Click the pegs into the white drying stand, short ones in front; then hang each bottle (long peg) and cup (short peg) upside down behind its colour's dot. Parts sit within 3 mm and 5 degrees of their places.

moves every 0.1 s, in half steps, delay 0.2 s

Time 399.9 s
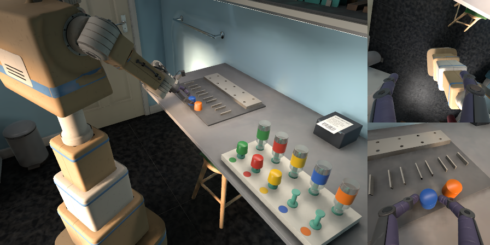C535 R503659530570571504506500400038t500472646i500526646e472604465 L378617552500600500580500440126t500575646i500426647e338536582

Rt500501500i500498499
Rt500504499i500493498
Rt500507498i500487496
R502496497t500509498i500486496
Rt500510497i500486496
R501496496
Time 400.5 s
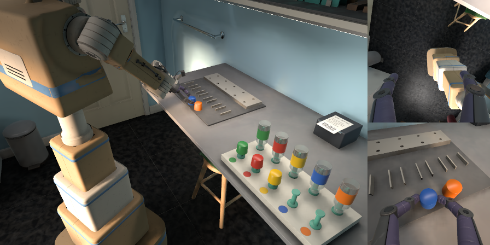C535 R503659530571571504506500400033t500474646i500524646e473604465 L378617552500600500580500440126t500575646i500426647e338536582

hold
hold
R499498497
R501486496
R503468492
R513448477
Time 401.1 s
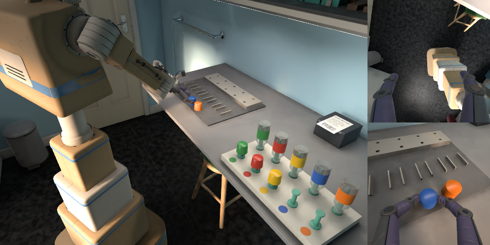C535 R503659530571571504506500400032t500475646i500523646e473604465 L378617552500600500580500440126t500575646i500426647e338536582

R528434456501496503500
R541432433501494506500
R552442417500494507500
R559452407498494506500
R558462404498494506500
